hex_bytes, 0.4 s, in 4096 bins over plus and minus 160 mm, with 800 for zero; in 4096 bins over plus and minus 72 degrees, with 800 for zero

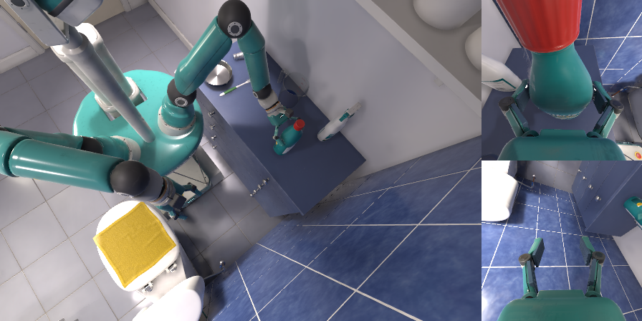R -93 689 62, 39 91 -13, 51 -9 86, 64. L 285 884 352, 61 46 -64, -76 12 -64, 96. Camera 1028, 8 96 27, 100 -8 0

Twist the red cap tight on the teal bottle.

8008008008008008005419CB79666C8A96D38B5000
